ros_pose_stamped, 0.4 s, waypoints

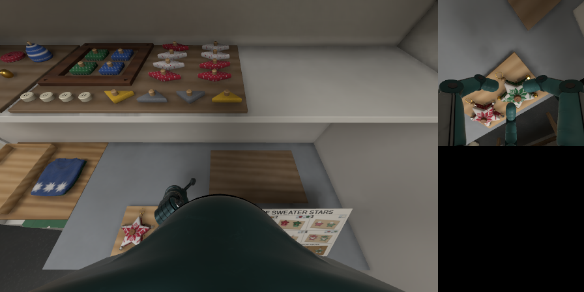R 244 167 150, -1 1 -100, -94 -33 0, 46, tips 0 -31 136, 27 15 136, -27 16 137. Base. Camera 101 0 833, 57 0 -83, 1 -100 0
pose: {position: {x: 0.2441, y: 0.1668, z: 0.1504}, orientation: {x: -0.815, y: 0.579, z: 0.007, w: 0.002}}
gripper: {position: 0.0456}
thumb: {thumb_x: 0.0000, thumb_y: -0.0314, thumb_z: 0.1362}
index: {index_x: 0.0265, index_y: 0.0153, index_z: 0.1360}
middle: {middle_x: -0.0271, middle_y: 0.0156, middle_z: 0.1368}
base: {forward: 0.0000, left: 0.0000, turn_left: 0.000}

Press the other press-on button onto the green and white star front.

pose: {position: {x: 0.3064, y: 0.1327, z: 0.1449}, orientation: {x: -0.753, y: 0.658, z: 0.002, w: 0.001}}
gripper: {position: 0.0457}
index: {index_x: 0.0267, index_y: 0.0152, index_z: 0.1359}
middle: {middle_x: -0.0270, middle_y: 0.0159, middle_z: 0.1367}
base: {forward: -0.0001, left: -0.0001, turn_left: 0.000}
